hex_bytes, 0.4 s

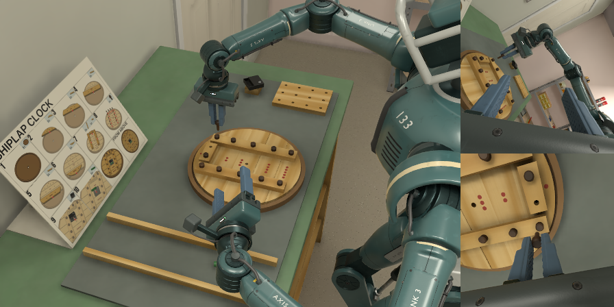R -46 940 1152, 1 100 0, -94 1 33, 13. L -6 787 757, -2 0 100, 64 -77 1, 73. Base. Camera 1054, -1 68 73, 100 1 0

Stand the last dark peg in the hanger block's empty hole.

98D875850800800800FFF800800800800800800564800800800
